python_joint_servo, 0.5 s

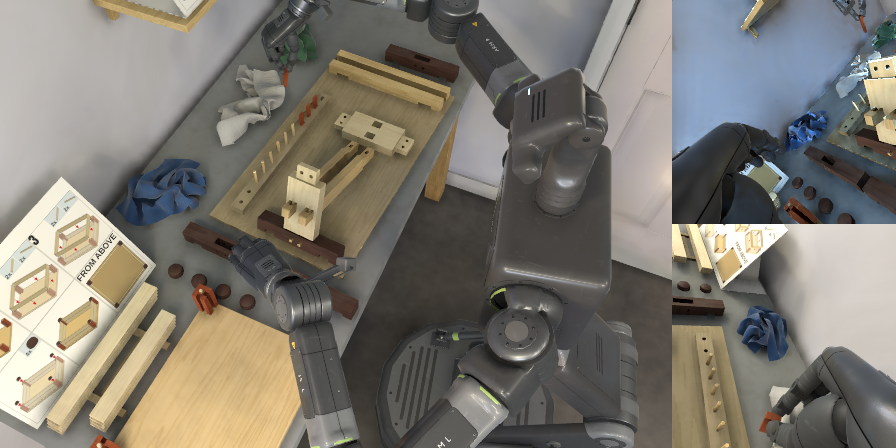R joints 106 53 -102 52 126 -66 -37, 605 -406 251, -4 12 -99, 84 55 3, 0, tips 15 35 125, 17 51 125, 6 45 62, -10 42 56, -22 42 51. L joints 73 59 -58 124 68 -55 26, 471 133 261, 26 -22 -94, -72 60 -34, 92, tips 15 7 124, 21 -100 125, 5 -100 125, -12 -101 122, -27 -99 105. Torso joints 288. Base. Camera 183 617 1223, 16 -53 -83, -97 -25 -3
right.servo_j([1.858, 0.917, -1.783, 0.905, 2.195, -1.160, -0.650])
right.gripper.move(0.000)
right.move_thumb(0.015, 0.035, 0.125)
right.move_index(0.017, 0.051, 0.125)
right.move_middle(0.006, 0.045, 0.062)
right.move_ring(-0.010, 0.042, 0.056)
right.move_little(-0.022, 0.042, 0.051)
left.servo_j([1.271, 1.031, -1.009, 2.157, 1.180, -0.961, 0.446])
left.gripper.move(0.092)
left.move_thumb(0.015, 0.007, 0.124)
left.move_index(0.021, -0.100, 0.125)
left.move_middle(0.005, -0.100, 0.125)
left.move_ring(-0.012, -0.101, 0.122)
left.move_little(-0.027, -0.099, 0.105)
torso.move(0.288)
base.move(0.000, 0.000, 0.000)

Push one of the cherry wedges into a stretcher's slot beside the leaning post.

right.servo_j([1.838, 0.771, -1.725, 0.966, 2.205, -1.332, -1.012])
right.move_thumb(0.017, 0.047, 0.121)
right.move_index(0.018, 0.045, 0.123)
right.move_middle(0.006, 0.044, 0.063)
right.move_ring(-0.011, 0.043, 0.056)
left.servo_j([1.267, 1.031, -1.011, 2.157, 1.176, -0.957, 0.447])
left.move_little(-0.028, -0.101, 0.104)
torso.move(0.290)
